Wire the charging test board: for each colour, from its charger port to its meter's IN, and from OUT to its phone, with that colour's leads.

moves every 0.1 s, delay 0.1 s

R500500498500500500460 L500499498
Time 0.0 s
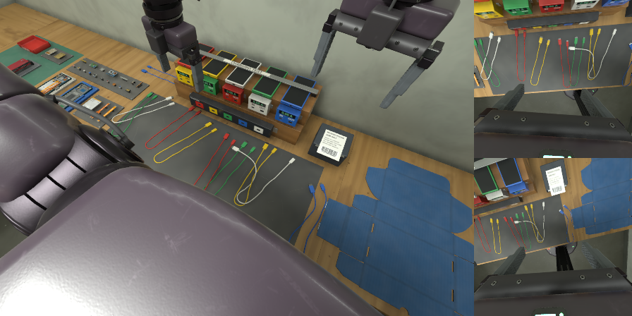C559 R547556320500600500577500436110e564489245 L467580358500600500577500436110e413499306

R503501495501499500460
R508504491502497499460e509496491
R517510484503493498500e520495482
R525518476504489497460e534499477
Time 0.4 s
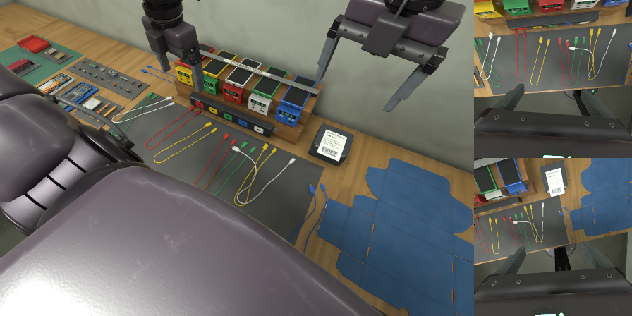C559 R550558318501600502579500439100e567489242 L467581358500600499577500436110e413499306

R530524472505487497460e542504473
R533529471506486497460
R532533471506485497464
R530535471506485497500
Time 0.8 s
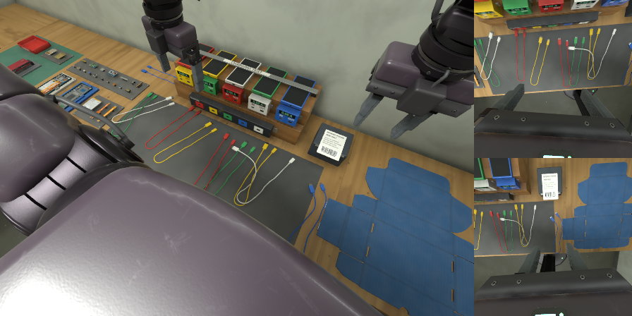C559 R563569307505599511590500457043e584490230 L467580358500600500577500436110e413499307

R529537472506486498500
R528538473506487498500
R528540473506487498500
R527541474506487499500
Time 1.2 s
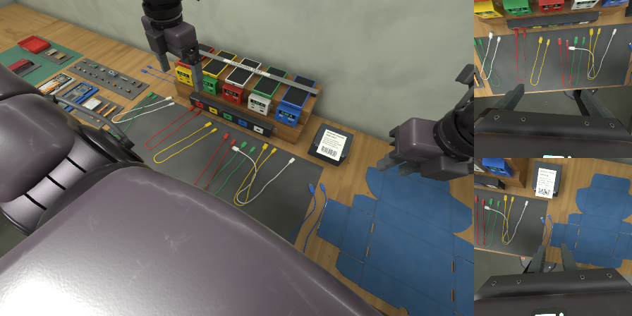C559 R575586295505598521597500477028e600498216 L467580358500600500577500436110e413500307

R525542475506487500500e523527469
R524543476506488499500e524535468
R521540479505489499500e524544471
R518535482504491500500e520547471
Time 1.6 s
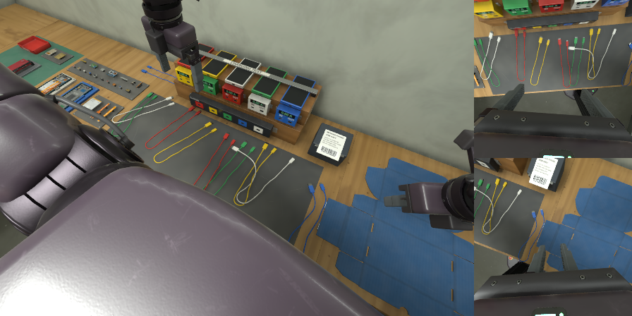C559 R586605285501595530600500496028e612511201 L467580359500600500577500436110e413500307

R514526486503493500500e512536477
R509516491502495499500e507524484
R504507495e503511493
R501502498501499500500
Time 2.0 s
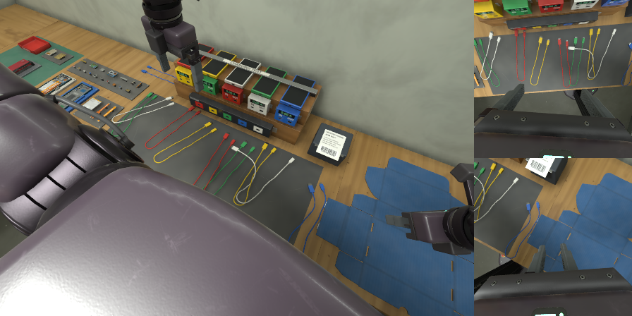C559 R591615281498594534600500505028e617527191 L467580359500600500577500436110e412500307

hold
hold
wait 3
R499499498
hold
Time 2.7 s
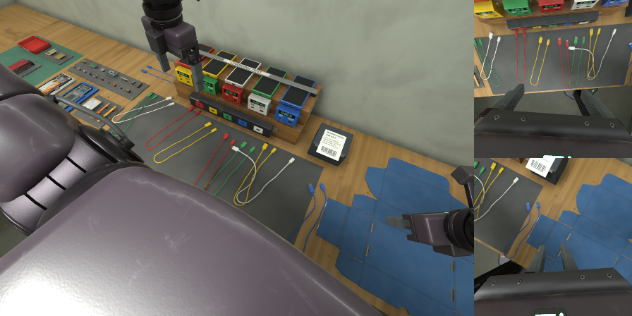C559 R591615280498594534600500506028e617528190 L467580359500600500577500436110e413500307

hold
R500499499
B500503501
B500511504
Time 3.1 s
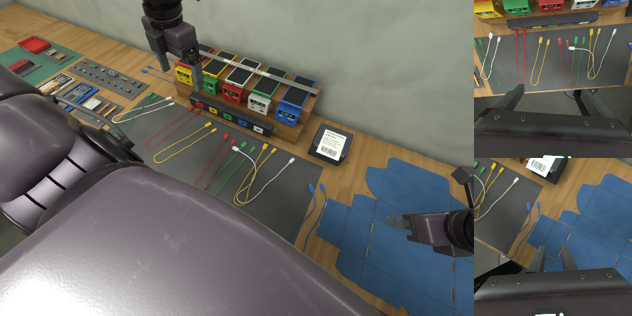C559 R591615280498594534600500506028e617528190 L467580359500600500577500436110e413500307

B499522508
B499533512
B499542516
B498548519
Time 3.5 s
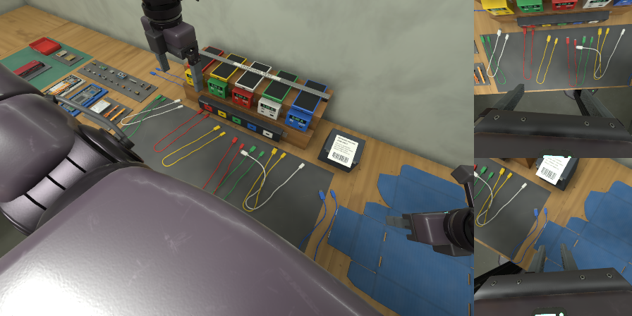C559 R590615281497594535600501506028e617528189 L466580359500600500577500436110e413500307

B497553521
B498557521
B498557521
B498556521
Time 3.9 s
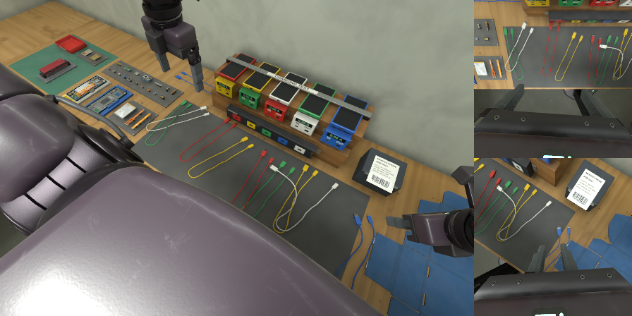C559 R591615280498594534600500506028e620529186 L467580358500600500577500436110e416500306

B498552520
B498547518
B498539515
B499530512
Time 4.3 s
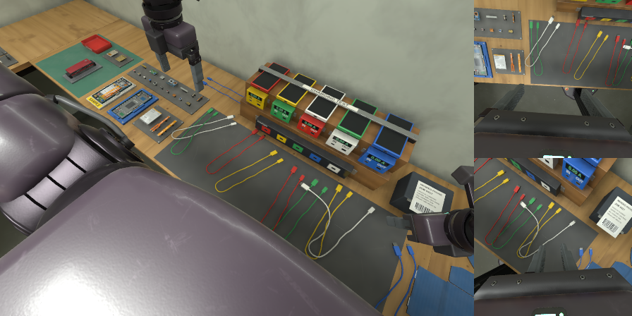C559 R591615280498594534600500506028e620528186 L467581358500600499577499436110e416500305

B499520508
B500510504
hold
hold
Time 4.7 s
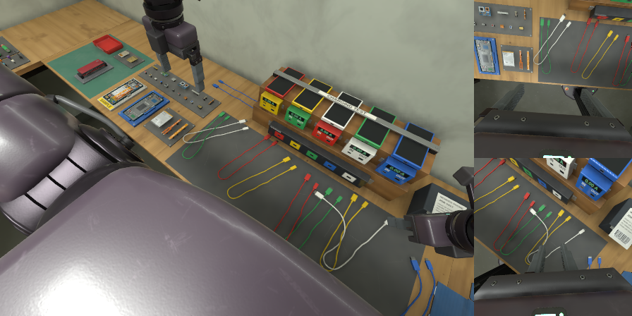C559 R592615280498594534600500506028e619529188 L468580358500600500577500436110e414499306

hold
hold
hold
R495503505500497500500
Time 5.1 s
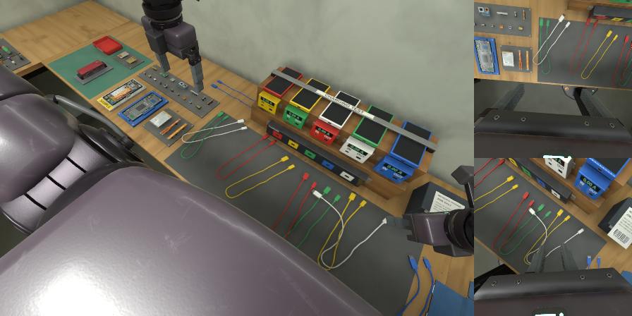C559 R591615280498594534600500506028e617528190 L467580359500600500577500436110e412500307

R492508511500493499500
R486515521500486499500
R480521529500481500500
R476525534500478501500e499502551
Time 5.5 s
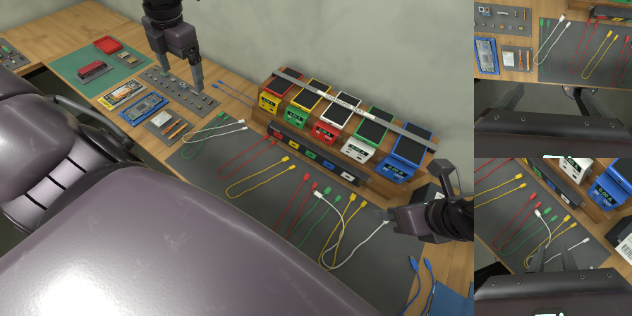C559 R587620288493594533598500521028e618528198 L467580359500600500577500436110e413500307

R474527536501476500500e495505554
R474528535501476500500e492510553
R475529533500476500500e488514553
R478528529500479500500e487514546
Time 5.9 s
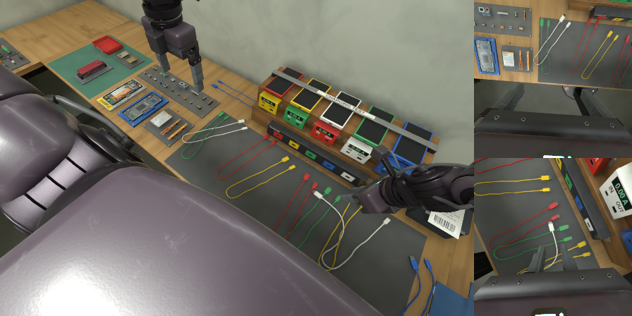C559 R576633303482594528584500554028e617530220 L467581358500600500577500436110e413500307

R483527523501483500500e487515537
R490522514501489500500e490513525
R495516506501494500500
R498507501
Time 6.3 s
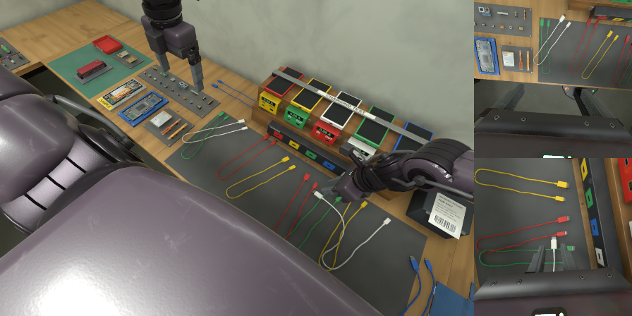C559 R569644312476594524570500571028e611536236 L467580358500600500577500436110e413499306

R500501499
R500499498500500500500
hold
R501501499500500500497
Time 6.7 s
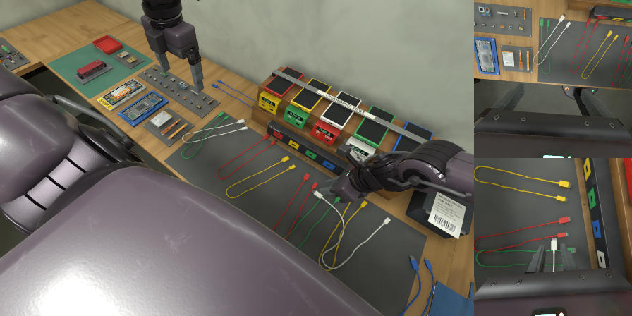C559 R569645313475594524569500572028e611538238 L467580358500600500577500436110e413499307

R501508499500502500500
R500516498500503500500
R500522498500505500500
R501525499500505500500
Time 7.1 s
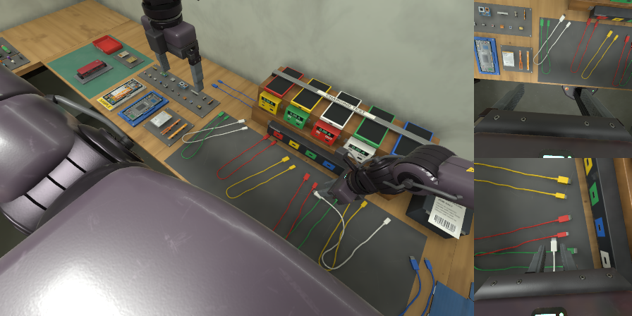C559 R569650313476594524571500570025e611540239 L467580358500600500577500436110e413499306

R500523499500504500500
R500520499
R500514499
R500509498
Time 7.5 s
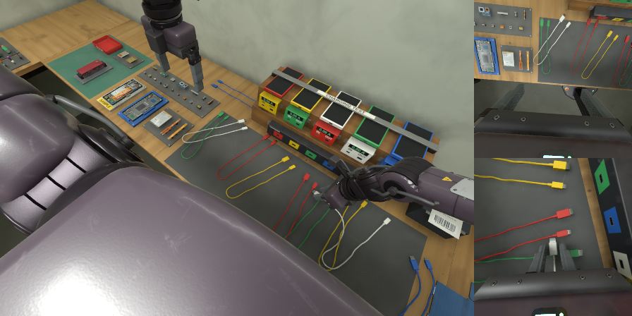C559 R569660313477594525575501567025e610547241 L467580358500600500577500436110e413499306

R500504499
hold
R500501499500500500475
hold
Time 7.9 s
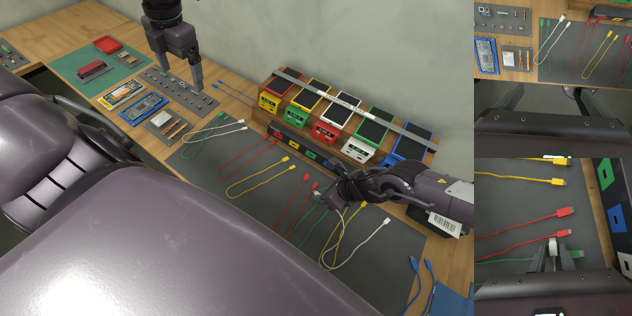C559 R569662313477594525575500567025e610549241 L467580358500600500577500436110e413500307

hold
hold
hold
hold
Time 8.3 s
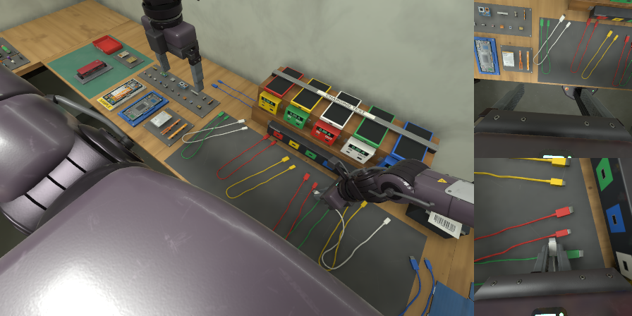C559 R570661313478594525575500566014e610549241 L467580358500600500577500436110e413499307

hold
L500499498
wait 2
R502495497500503501500
R506489497501508501500
R514487497502515501500
R520490495502522501500
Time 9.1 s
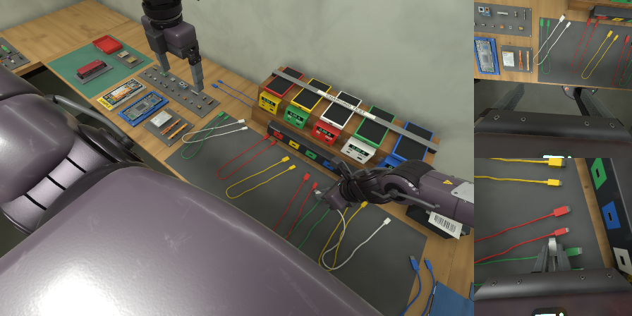C559 R571659312478594527578500562014e611548239 L467580358500600500577500436110e413499306

R523493495502525501500
R524496496502526501500
R524497496502526501500e505503487
R524498495502526500500
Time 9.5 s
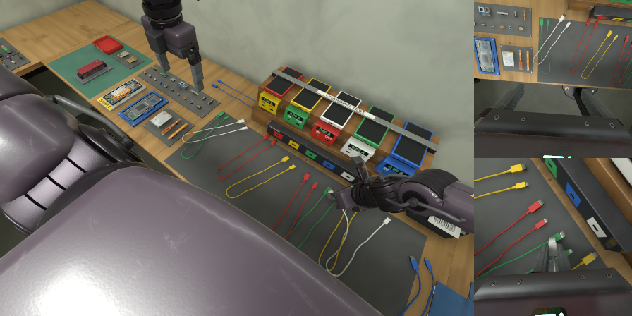C559 R580656311488593536595500530014e616550230 L467580358500600500577500436110e412499307

R524499495502526500500
R525499494502526500500
R525499494503526500500e502505492
R525500494503526499500e502504495
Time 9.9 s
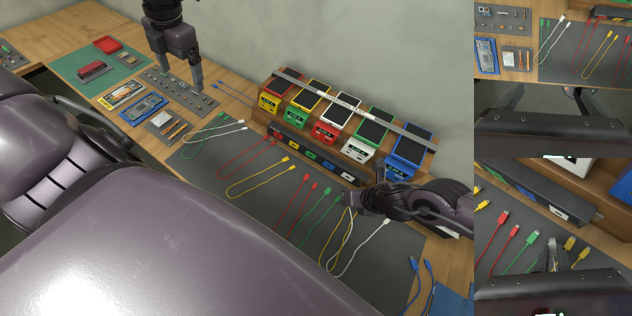C559 R591656309503592540600500491014e618552224 L467581358500600500577500436110e413500307

R525501494502526499500e501506498
R525501493502526499500e499506501
R525501493502526499500
R525502493502526499500
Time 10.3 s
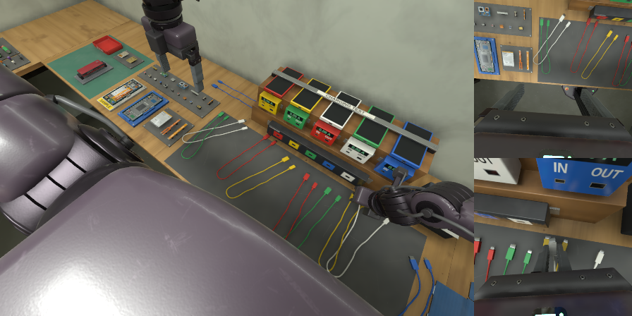C559 R602657307520590539588500453014e618554223 L467580358500600500577500436110e412500307

R524504493501524498500
R522505493501521498500
R516508494501514499500
R509509496501507499500
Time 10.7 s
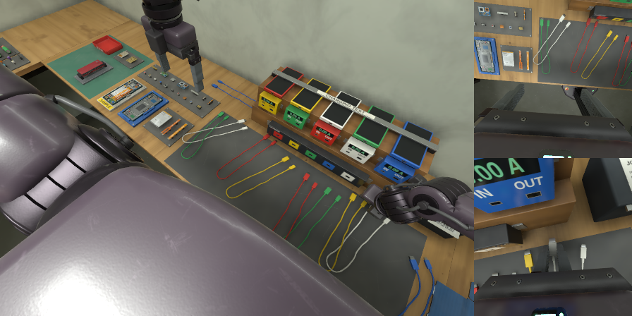C559 R612658304535589530566500425014e617558224 L467580358500600500577500436110e412500307

R504505497e498502504
R501501498e499497504
Re499498503
hold
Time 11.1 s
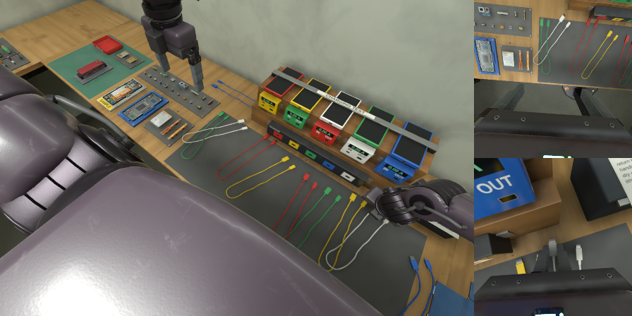C559 R615661303538588529561500420014e617559225 L467580358500600500577500436110e412500307

hold
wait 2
R501500498
hold
hold
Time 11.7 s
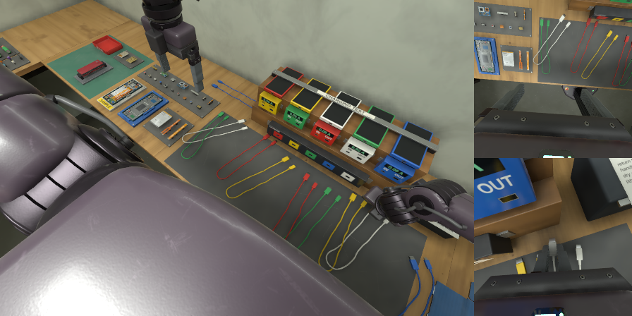C559 R615661303538588529561500421014e617559225 L467580358500600500577500436110e412500307

R500499499
hold
R500499499500500501511
hold
R500499498
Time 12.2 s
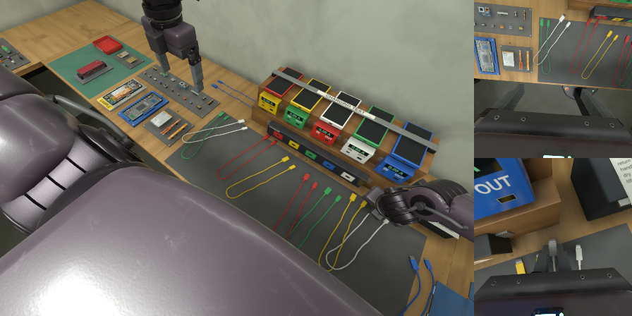C559 R615661303537588529561500421014e617558225 L467580358500600500577500436110e412500307

hold
hold
hold
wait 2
R499494499
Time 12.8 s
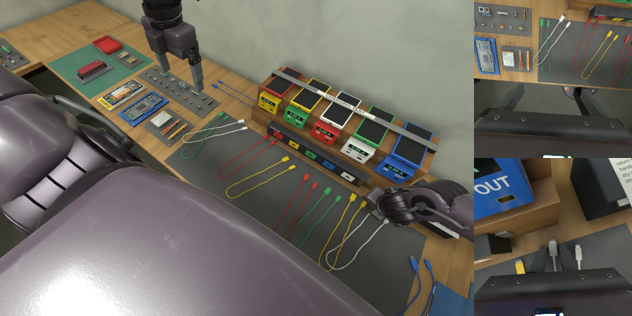C559 R615661303537588529561500421025e617558224 L467580358500600500577500436110e412500307

R499485500
R498472500499501501500
R494460499496501504500
R486459499495501507500e500481504
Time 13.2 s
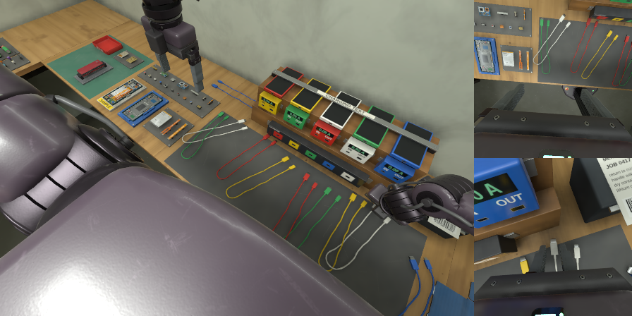C559 R615655303536589528561500420025e617556224 L467580358500600500577500436110e412500307

R477471500494502508500e497486513
R478488501495501506500e496494515
R487504500
R496509500
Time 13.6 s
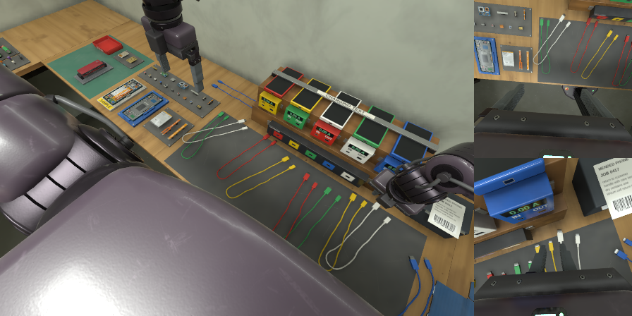C559 R607643304528594521559500419025e617550227 L467580358500600500577500436110e413500307

hold
hold
hold
hold
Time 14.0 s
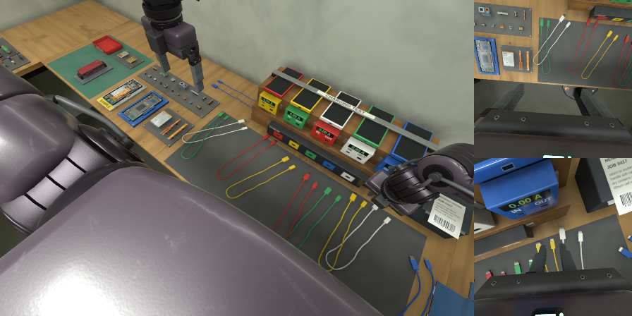C559 R606645304527594520559500419025e616551228 L467580358500600500577500436110e412500307

R500508499500498500500
R500517499500496500500
R500523499500495500500
R500525500500494500500
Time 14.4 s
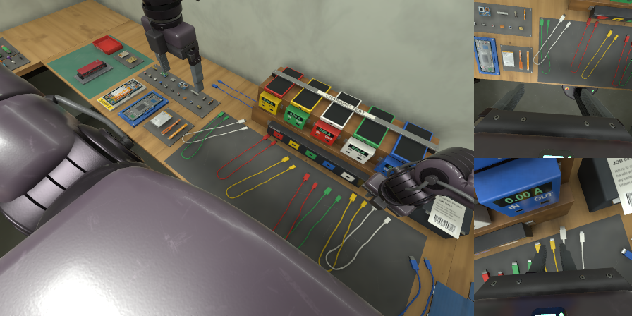C559 R606649304527594521562500421025e616553228 L467581358500600500577500436110e413500307

R500524500501495500500
R500520500
R500514499500499500500e497506505
R500509499e498502505
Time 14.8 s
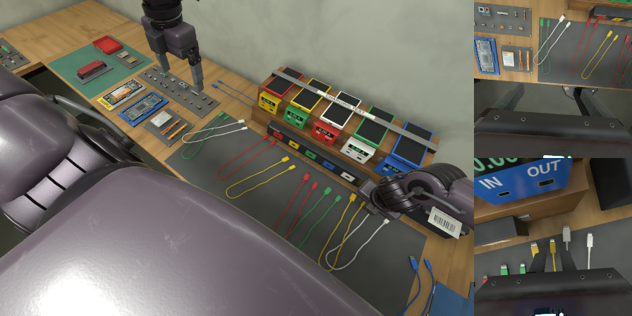C559 R606659305525594523566500425025e615559228 L467580358500600500577500436110e412500307

R500504499
hold
hold
R500501498500500500475
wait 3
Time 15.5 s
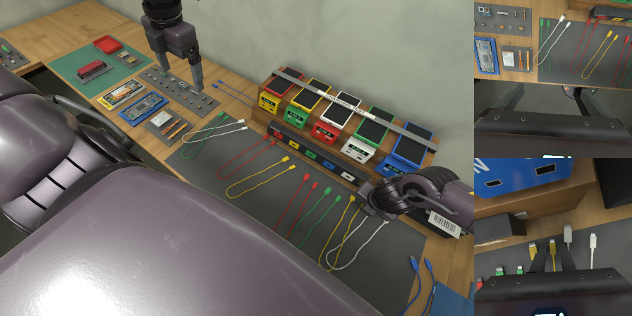C559 R606661305525594523567500426025e615559229 L467580358500600500577500436110e413499307

hold
hold
hold
hold
hold
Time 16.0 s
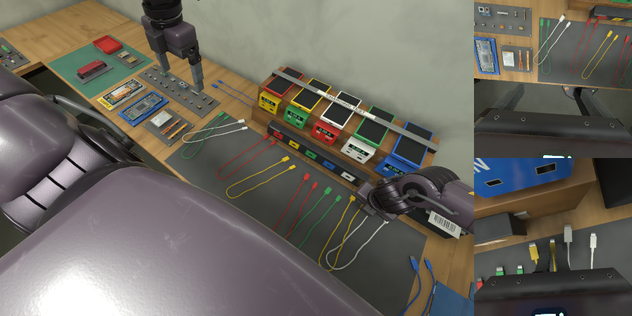C559 R606661305525594523567500426011e615559229 L467580358500600500577500436110e413499307

hold
R503491495500501500500
R506483490500502500500
R513487480501505500500
R518498470500508500500
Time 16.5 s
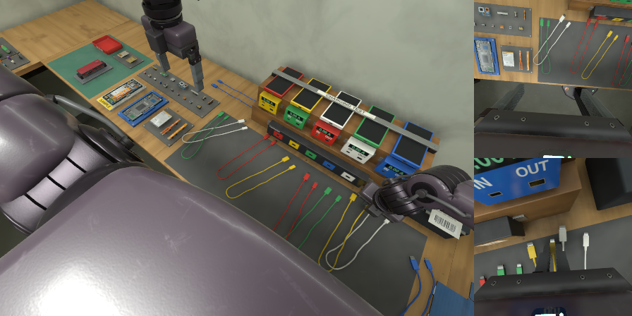C559 R607657302526594522565500424011e616557227 L467580358500600500577500436110e413499306

R515507476500506500500e505500484
R508512488500503500500
R503509496
R500503499
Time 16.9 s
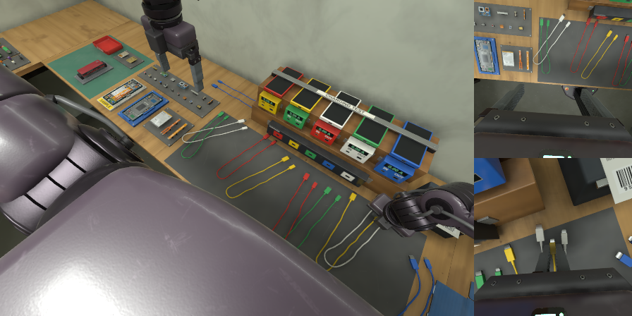C559 R613661294527594520559500419011e618557220 L467580358500600500577500436110e412499307

hold
hold
hold
hold
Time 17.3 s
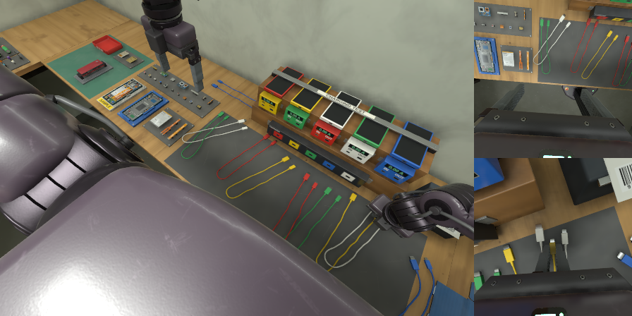C559 R613661294528594520559500419011e618558219 L467580358500600500577500436110e413499307

R500500499500500500511
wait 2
R499497498 L500500499501500500460
R499489499 L500503502503500498460e498501500
R500478501501499500500 L500508507505500496460e493505498
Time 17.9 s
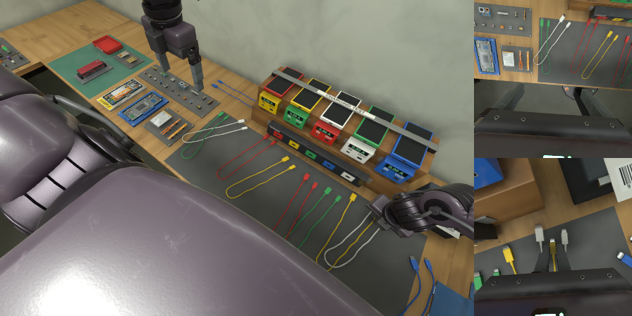C559 R613661294528594520559500419020e618558219 L467580358500600500577500436110e412500307

R500465504501493500500 L501516515510500492500e483517498
R499456507500488500500 L502524523515500488460e474529497
R497461513500485500500 L503530529516500488460
R496472517500484500506 L503534532513500489460
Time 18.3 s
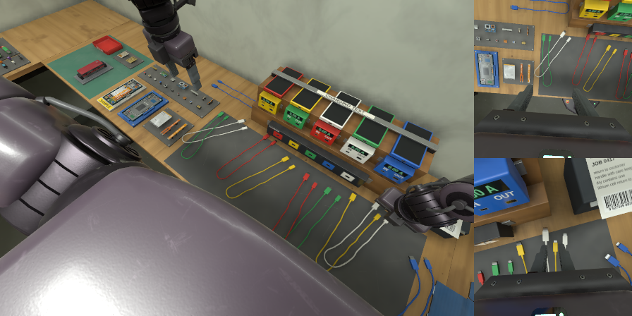C559 R612647296525594523567500426022e619551216 L467588366512598514577500436069e404507305

R498483515500490500500 L503533530508500494500
R500489512500497500500 L502529525
R500495506 L501521516501500500500
L500512509
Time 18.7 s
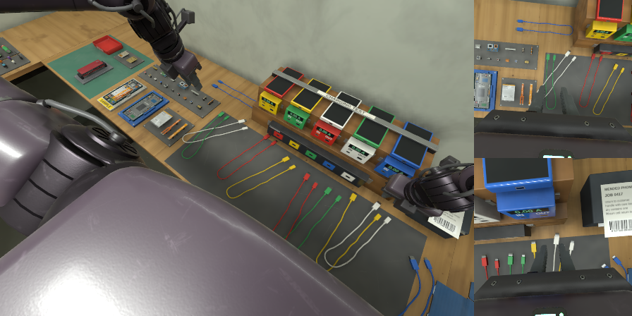C559 R612638302522594527577500436028e620547218 L469602379521594526577500436029e402517310

L498504502
hold
hold
hold
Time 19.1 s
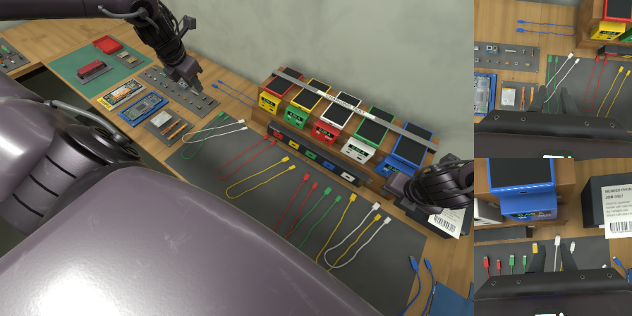C559 R611638303522594527577500436028e619547218 L469605381522594526577500436029e402519312

hold
hold
L501499497
L501498496
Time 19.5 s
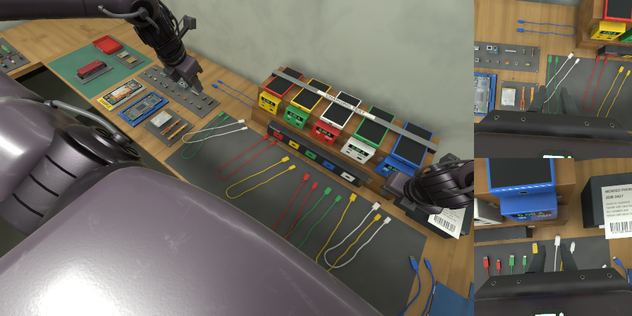C559 R611638303522594527577500436028e619547218 L469605381521594526577500436029e402519312

hold
hold
hold
B499502500
B497508500
